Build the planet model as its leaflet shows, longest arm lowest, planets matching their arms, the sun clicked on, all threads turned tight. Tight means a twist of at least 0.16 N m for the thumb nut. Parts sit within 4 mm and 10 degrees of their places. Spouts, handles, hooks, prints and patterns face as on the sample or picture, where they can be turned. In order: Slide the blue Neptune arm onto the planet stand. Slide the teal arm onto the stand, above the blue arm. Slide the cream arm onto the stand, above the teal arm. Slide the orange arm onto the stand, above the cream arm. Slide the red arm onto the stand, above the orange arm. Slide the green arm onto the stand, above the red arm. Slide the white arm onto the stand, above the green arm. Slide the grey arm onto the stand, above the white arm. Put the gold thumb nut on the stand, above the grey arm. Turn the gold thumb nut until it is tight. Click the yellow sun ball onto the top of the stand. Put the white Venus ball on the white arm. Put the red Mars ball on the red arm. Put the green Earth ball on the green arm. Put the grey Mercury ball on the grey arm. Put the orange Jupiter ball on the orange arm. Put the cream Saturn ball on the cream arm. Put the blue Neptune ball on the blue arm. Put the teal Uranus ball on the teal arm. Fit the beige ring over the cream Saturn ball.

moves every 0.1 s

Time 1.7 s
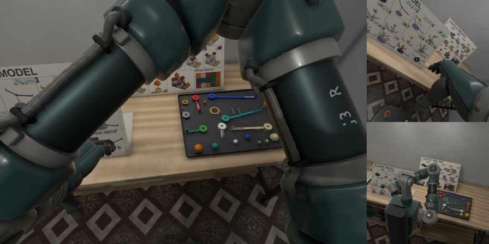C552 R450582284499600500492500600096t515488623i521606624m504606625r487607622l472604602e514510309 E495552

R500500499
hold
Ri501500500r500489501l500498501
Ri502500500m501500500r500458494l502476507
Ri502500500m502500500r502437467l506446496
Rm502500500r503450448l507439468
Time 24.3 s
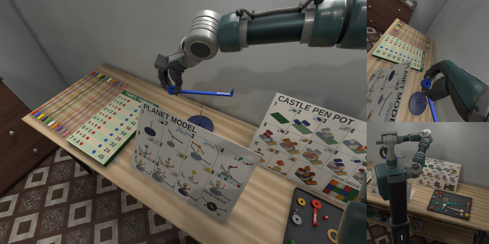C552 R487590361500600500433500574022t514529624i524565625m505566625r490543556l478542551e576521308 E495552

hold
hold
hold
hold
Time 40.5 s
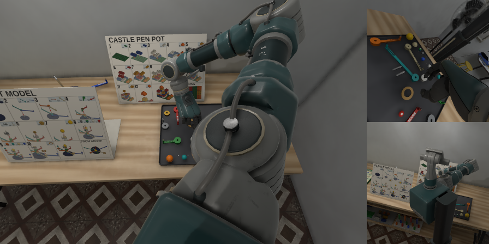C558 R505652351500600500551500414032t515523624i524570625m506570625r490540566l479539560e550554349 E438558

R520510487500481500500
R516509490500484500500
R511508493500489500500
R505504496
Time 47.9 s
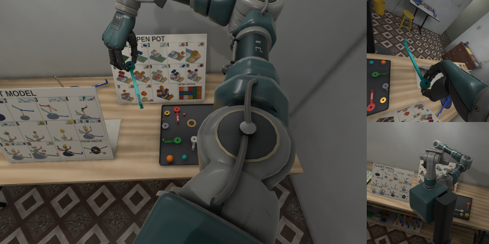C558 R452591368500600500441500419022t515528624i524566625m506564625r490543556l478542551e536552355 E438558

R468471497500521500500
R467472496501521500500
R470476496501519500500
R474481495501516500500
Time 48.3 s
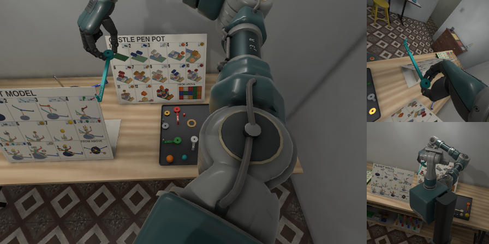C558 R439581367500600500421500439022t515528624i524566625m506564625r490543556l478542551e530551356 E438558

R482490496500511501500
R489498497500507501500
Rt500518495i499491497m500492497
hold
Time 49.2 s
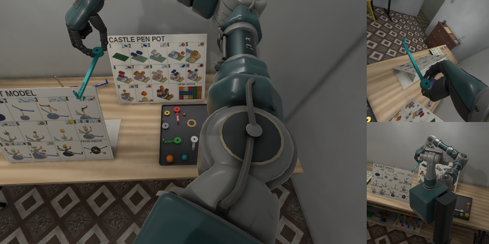C558 R434579367500600500415500448022t514527624i524565625m506565625r490543556l478542551e528550356 E438558

hold
hold
hold
B501500500
B505501500
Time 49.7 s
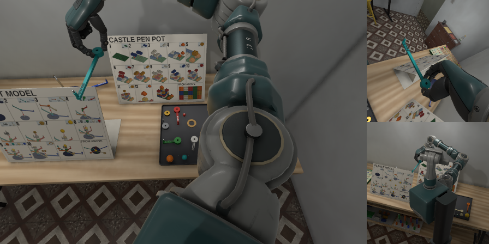C558 R434579366500600500415500448022t514527624i524565625m506565625r490543556l478542551e528550356 E438558

B512502500
B522503500
B532504500
B540505500
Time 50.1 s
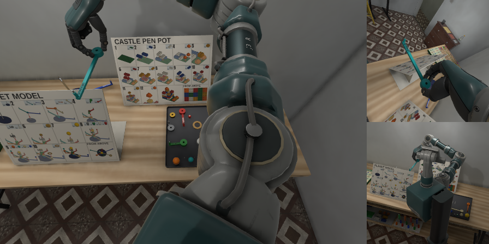C558 R433579366499600500415499448022t514527624i524565625m506565625r490543556l478542551e528551356 E438558

B546506500
B551506500
B554507500
B556507500
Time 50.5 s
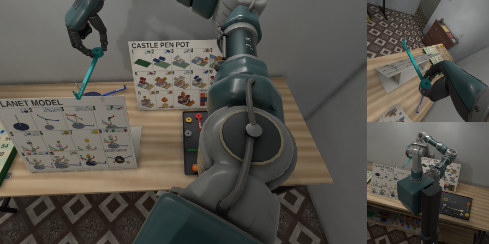C558 R433579366500600500415500448022t514527624i524565625m506565625r490543556l478542551e530550355 E438558

B556508501
R501498498 B555507501
B551507500
Rt502518494 B546506500
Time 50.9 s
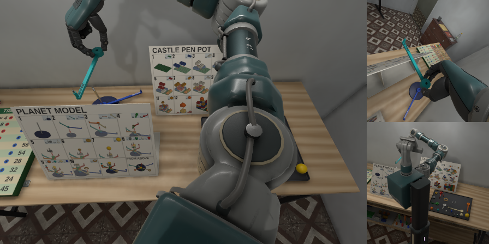C558 R434579366500600500415500448022t514527624i524565625m506565625r490543556l478542551e530550355 E438558

B540505500
B533504500
B525503500
B515502500
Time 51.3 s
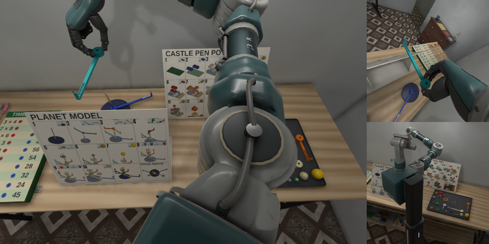C558 R434579366500600500415500448022t515528624i524565625m506565625r490543556l478542551e530550356 E438558

hold
hold
hold
hold
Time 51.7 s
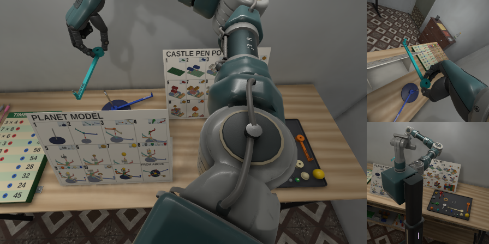C558 R434578366499600500415499448022t515528624i524565625m506565625r490543556l478542551e528550356 E438558

hold
hold
hold
hold
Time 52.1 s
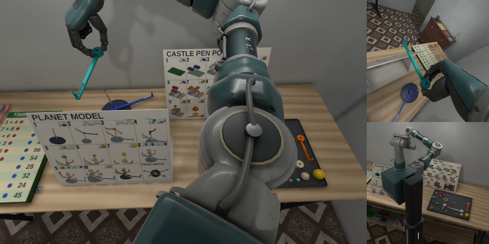C558 R434579366500600500415500448022t515528624i524565625m506565625r490543556l478542551e528550356 E438558

R501499498500501500500
R499500499500504500500
R497501500500509500500
R496502501500514500500
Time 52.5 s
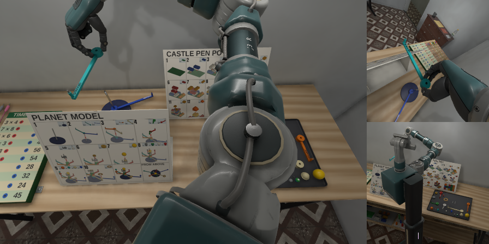C558 R433579367500600499411499455022t515528624i524565625m506565625r490543556l478542551e528551356 E438558

R495503502501518500500
R494504502501520500500
R493505502501520500500
R493505502500520501500
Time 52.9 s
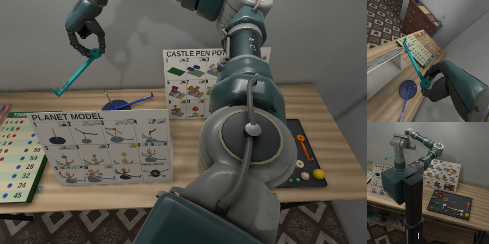C558 R430581368500600500402500480022t515528624i524565625m506565625r490543556l478542551e530551356 E438558

R494505502500520501500
R495505502501520500500
R494505502501520500500
R493506501500520500500
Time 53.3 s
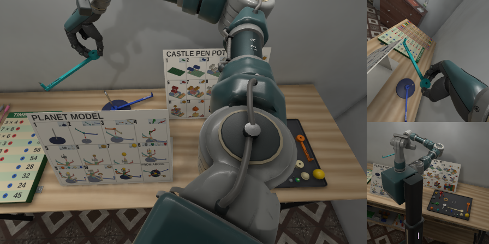C558 R427584370499600500400499508022t515528624i524565625m506565625r490543556l478542551e532551356 E438558

R493507502500520500500
R494507502500520500500
R494507502501520500500
R494507502501520500500
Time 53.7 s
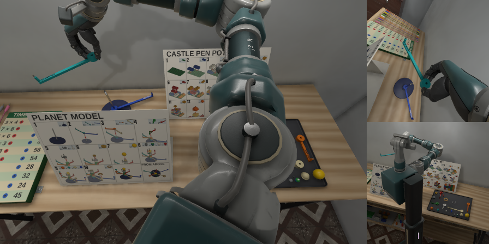C558 R425587371499600500406500535022t515528624i524565625m506565625r490543556l478542551e530552356 E438558

R494508502501520500500e492499502
R494509502500520500500e491498502
R494509502500520500500
R494510502500520500500
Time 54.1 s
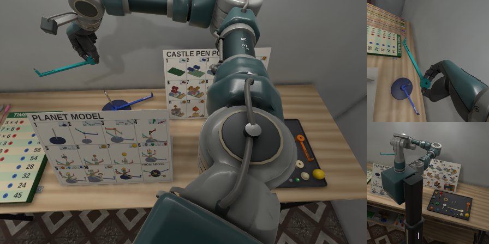C558 R422591373499600500419500559022t515528624i524565625m506565625r490543556l478542551e526552357 E438558

R494511502501520500500
R494513502501520500500
R494514501501520500500
R494515502500520500500
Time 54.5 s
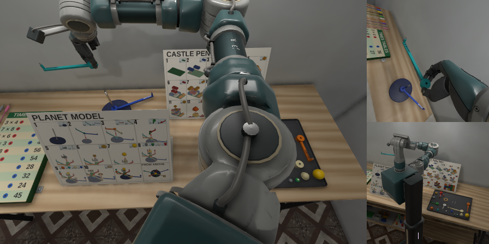C558 R419597374499600500439499579022t515528624i524565625m506565625r490543556l478542551e520553357 E438558

R494518502500520500500
R494523502500520500500
R494529502501519500500
R496536502501516499500e482509499
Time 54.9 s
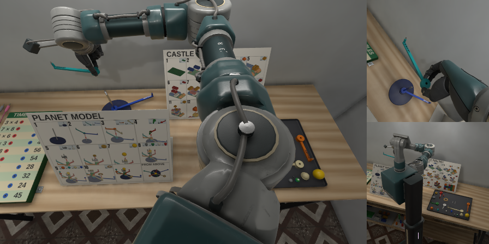C558 R417607376499600500462500592022t515528624i524565625m506565625r490543556l478542551e512556357 E438558

R497540501500512500500t503517495i498490497
R499534500500507500500
R500524498
R501511498
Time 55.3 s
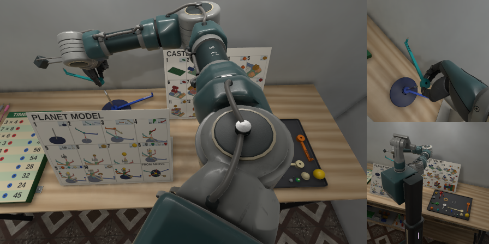C558 R416620376500600500470500595022t516528624i523565625m506564625r490543556l478542551e508560357 E438558

R501504498
Rt500518495m500493498
hold
hold
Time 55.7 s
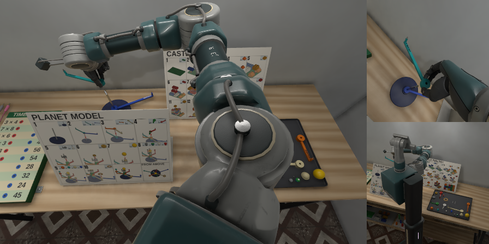C558 R416620376500600500470500595022t515528624i523565625m506565625r490543556l478542551e508560357 E438558

hold
hold
R500506498501500502500
R500513497502499504500
R500519497
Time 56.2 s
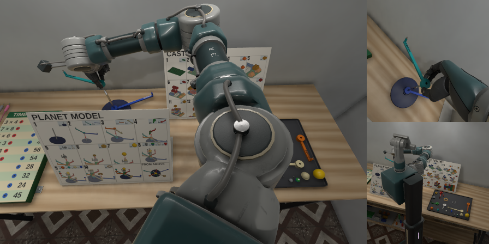C558 R416623376497600501470498595022t515528624i523565625m506565625r490543556l478542551e508562357 E438558

R500518497501500502500
R500515498
R500512498501500501500
R501512498
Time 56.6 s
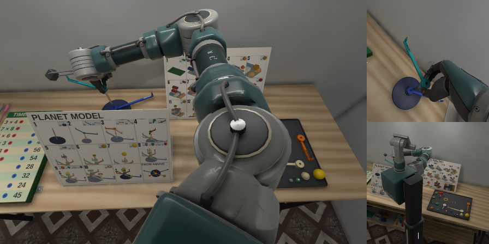C558 R416629376496600502469497595022t515528624i523565625m506565625r490543556l478542551e508564356 E438558

R501515498
R501520498
R500523498500500501500
R501525498499500504500e501508498
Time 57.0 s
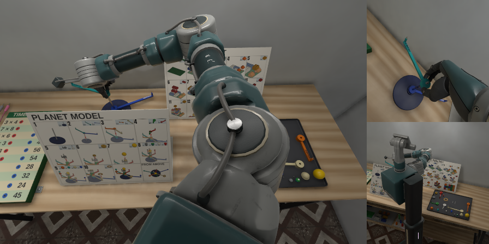C558 R416637376495600502469496595022t515528624i523565625m506565626r490543556l478542551e507567355 E438558

R502527498497500508500e507507499
R503530499496499511500
R503533499496499513500
R503532499496500513500
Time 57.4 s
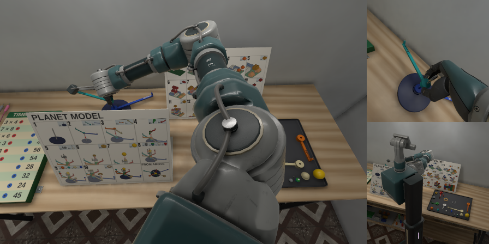C558 R416649376482598498469497595022t514528624i523566625m506565626r490543556l478542551e511571355 E438558

R503529499497500511500
R502522498498500507500
R501515498499500504500
R501507498
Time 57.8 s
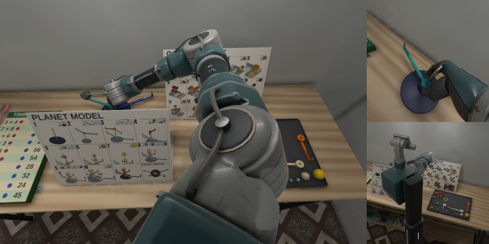C558 R416659376472596494470497595022t515528624i523566625m506565626r490543556l478542551e512576354 E438558

Rt502516495m500491496
hold
hold
hold
